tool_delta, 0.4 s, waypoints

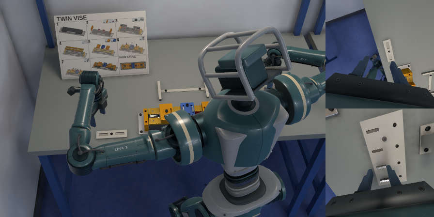R 464 1352 1312, 0 100 -1, -7 1 100, 39. L -260 1233 1034, 0 100 1, 42 -1 91, 61. Base. Camera 1409, 0 75 66, 100 1 0

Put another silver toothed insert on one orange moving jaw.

R501503503499499500500 B500500500
